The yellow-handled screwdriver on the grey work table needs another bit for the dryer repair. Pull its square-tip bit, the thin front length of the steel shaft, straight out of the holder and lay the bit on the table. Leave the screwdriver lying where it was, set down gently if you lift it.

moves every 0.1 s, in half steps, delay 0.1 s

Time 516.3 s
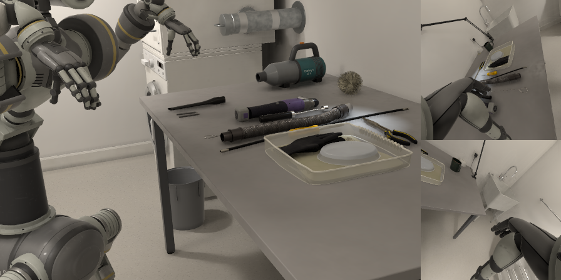C518 R434552481500600500589500454081t513490603i518589604m503590605r489590602l476588586e351546461 L474563677500600500411500546081t513510603i518411604m503410605r489410602l476412586e401572709

hold
R502510500e510516497 L502508500e506510499
R506530497500500502500e523546491 L504524497500500502500e515530490
R508546497503500504500e532570487 L506538497503500504500e518548483
R504546497e530572487 L504542497e514554482
R496530501e525562488 L498532502500500498500e506548483
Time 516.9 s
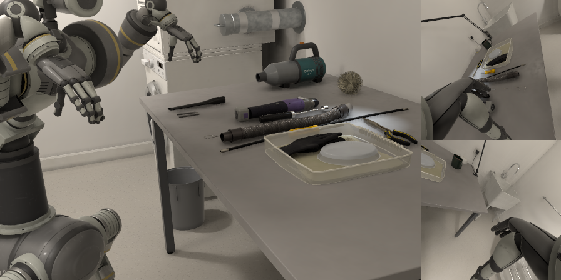C518 R436559481498600501589502454081t513490603i518589604m503590605r489590602l476588586e355555460 L475569676498600501411498546081t513510603i518411604m503410605r489410602l476412586e403578708

R490510503497500496500e521542491 L492518503497500496500e500534488
R494498503e514520496 L496506503
hold
L496498503
hold
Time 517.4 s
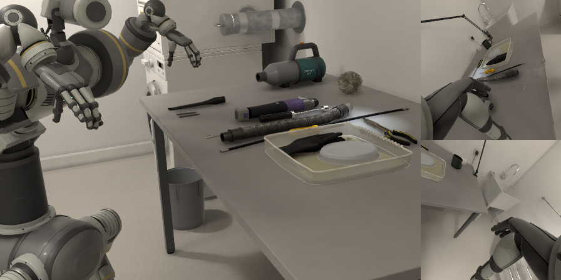C518 R434561481500600500589500453081t513490603i518589604m503590605r489590602l476588586e359564458 L474572677500600500411500546081t513510603i518411604m503410605r489410602l476412586e403585705

hold
hold
Ri499500500m500490501r500495501l500499500
Ri497500500m500463490r500472498l501485506
R502500500i496500500m501451469r501448478l504459500
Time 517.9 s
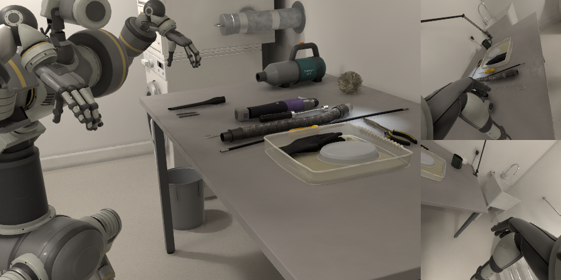C518 R434561481500600500589500454081t513490603i517589604m503583606r489586603l477586586e359564458 L474572677500600500411500546081t513510603i518411604m503410605r489410602l476412586e403585705

Ri496500500m502464462r502454460l506448478
Rm501484472r501476459l504464462
Rm501496488l502487467
Rm500498494r500499494l500499486
Rm500500496r500500498
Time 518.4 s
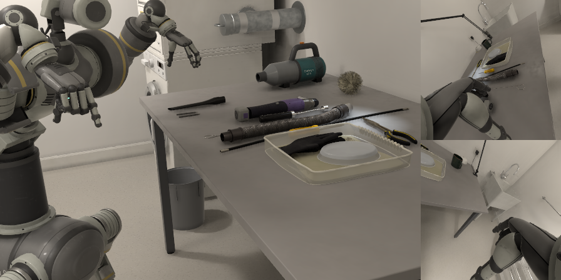C518 R434561481500600500589500453061t513490603i513589604m505537566r492534558l482532554e359564458 L474573677500600500411500546081t513510603i518411604m503410605r489410602l476412586e403585705

Rr500500498l501500498
Rl501500498 Lr500506501l500501500
Rr500500498 Li501500500m501500500r500528499l501515506
Rl500500499 Li502500500r501552479l504541500
Lm502500500r502547457l506552478
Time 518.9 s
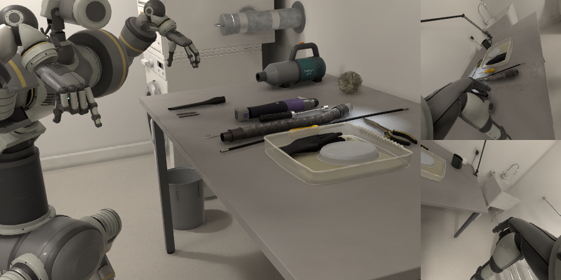C518 R434561481500600500589500454061t513489603i513589604m505537563r492534556l483532551e359564458 L474573677500600500411500546081t513510603i518411604m504410605r490430603l477422590e403585705

Lr500525460l504536462
Rl500501499 Lr500503477l501513467
Lr501499491l500500485
Ll500500495
R503500506500498500500t500503501i500493501 L511504494500502498500t500497501i500506501m500503500l501500497
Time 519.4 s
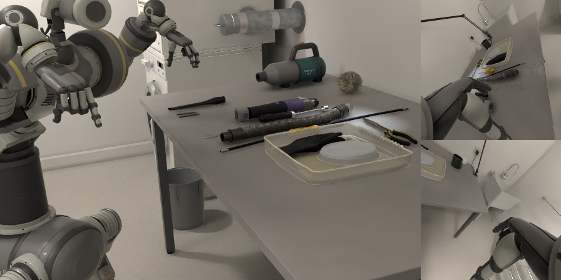C518 R434561481500600500589500454061t513489603i513589604m505537563r491534556l482533550e359564458 L474573677500600500411500546081t513511603i520411604m506410605r491466557l482467553e403585705

R509502517498496498500t500506501i500489497e508494499 L536510483498508498500t500494501i500509501m500507500
R516504528498492498500t500508500i500488493e516492498 L562516471497514496500t500491501i500511501m500509500
R521504535498490500500t500510495i500490489e530496496 L580522464497518494500t500490500i500510500m500510500
R526504541500488500500t500511489i500491490e540496496 L589524459497520494500t500489500i500510500m500511500
R529504544498486498500t500511487i501491494e540494496 L593524456497520494500t500489500i500511500m500511500
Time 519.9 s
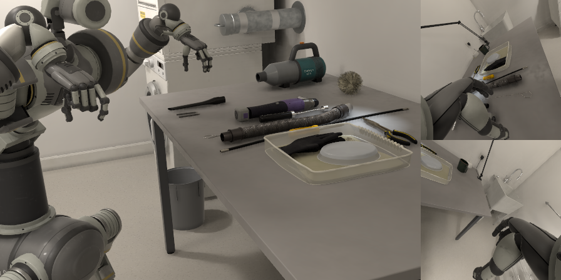C518 R438562488501600499591499459041t513501602i513572596m505537563r491534555l482533550e364563458 L488576670503600498417503556063t513499604i520425606m505422605r492466556l482468550e411584706

R529506548498486498500t500510491i501490498e542490498 L593526456497522494500t500489500i500504500m500511500
R530506550498486498500t500510496i500495500e546492499 L593526456497522494500t500495500i500504500m500505500
R530504550498486498500t501510499i501495500e553496500 L593524456497520494500t500496500i500503500m500504500
R530504550498486498500t501505500i501496500e553492502 L593524456497520492500t500493499i500505499m500504499r500500499
R530506550498486498500e547488503 L593526456495520493500t500501500i500501500m500501500r500501500
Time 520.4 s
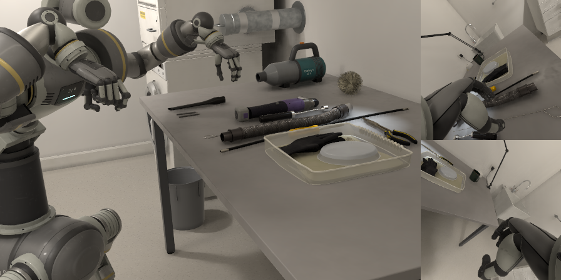C518 R446563501502600497596497472019t514517591i514561592m505537563r491534555l482533550e376561457 L513583658506600495430508571042t513488604i520434606m505434605r492466556l482468550e430576707

R530504550498484498500 L593524456495520493500t500499500i500501500m500501500r500501500
R529504548498484498500t500501500 L593524456497520494500t500501500i500499500m500499500r500500501
R529506548498486498500 L595526456497522494500r500499500
R530506550498486498500t500502499 L595526456497522494500
R530504550498486498500t500502499i500496499m500500499 L593524458497520492500
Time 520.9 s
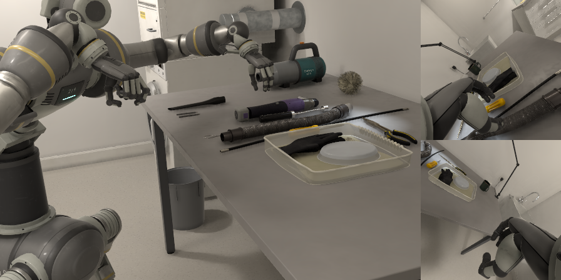C518 R454564514504600495599495485016t514519591i515558592m505537563r491534555l482533550e391560460 L539590646509599490446513583039t513486604i520435605m505435605r492466556l482468550e452564702

R529506548498486498500t500501500i499500500m501500500e542482514 L593526458497520492500
R529506548500486498500t500501500e536476513 L591532456497520494500
R529504548500486498500i500501500e543486518 L583542459497518494500
R529506548498486498500 L570562467497514494500
R525504545498486498500m499500500 L549572479497510496500
